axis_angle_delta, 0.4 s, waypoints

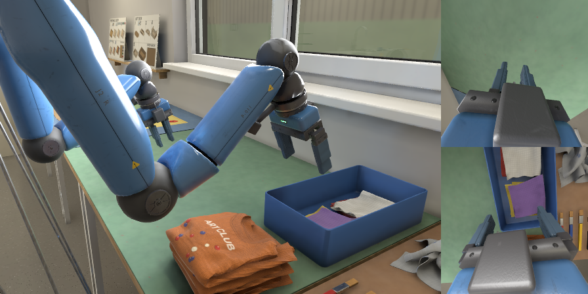R 561 -231 955, 41 0 -91, -1 -100 0, 94. L 468 279 877, 31 0 -95, -95 1 -31, 31. Base. Camera 38 -713 1209, 52 80 -32, 84 -54 0

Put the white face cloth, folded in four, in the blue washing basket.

right position: -2.8 3.0 0.0; rotation: 0.32 0.94 0.13 0.4
left position: -0.7 0.4 0.8; rotation: -0.14 -0.99 -0.02 2.0; gripper: 5.0
base: 0.0 0.1 0.0
